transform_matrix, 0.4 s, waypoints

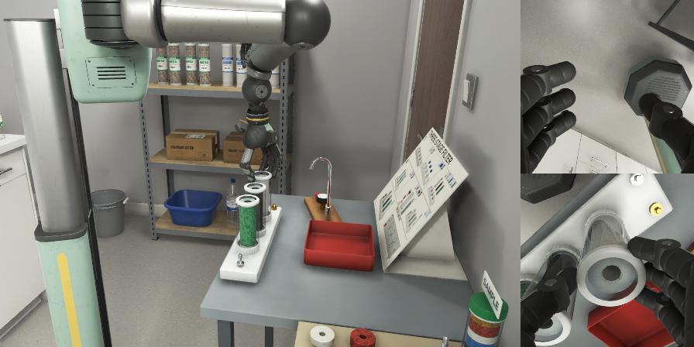R 402 -46 1022, 5 3 -100, 86 50 6, 49, tips 0 -31 144, 23 25 145, 0 36 147, -23 29 146. L 524 550 1253, 1 -1 -100, 11 -99 1, 52, tips 0 36 145, 23 -33 147, 0 -34 146, -23 -34 146. Base. Camera 125 -1115 1429, 24 91 -34, 97 -25 0
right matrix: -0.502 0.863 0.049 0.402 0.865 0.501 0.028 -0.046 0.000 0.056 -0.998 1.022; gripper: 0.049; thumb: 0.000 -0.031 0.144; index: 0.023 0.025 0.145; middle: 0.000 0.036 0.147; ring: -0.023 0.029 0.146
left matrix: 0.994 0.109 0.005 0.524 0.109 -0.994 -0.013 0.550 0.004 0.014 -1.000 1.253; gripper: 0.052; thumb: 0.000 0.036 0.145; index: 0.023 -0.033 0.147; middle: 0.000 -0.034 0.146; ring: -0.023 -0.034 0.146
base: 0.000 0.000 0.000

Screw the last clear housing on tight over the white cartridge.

right matrix: -0.402 0.914 0.051 0.400 0.916 0.401 0.022 -0.047 -0.001 0.056 -0.998 1.023; gripper: 0.034; thumb: 0.000 -0.006 0.136; index: 0.023 0.015 0.142; middle: 0.000 0.013 0.142; ring: -0.023 0.016 0.143
left matrix: 0.994 0.109 0.005 0.524 0.109 -0.994 -0.013 0.549 0.004 0.014 -1.000 1.253; index: 0.023 -0.034 0.147; ring: -0.023 -0.033 0.147
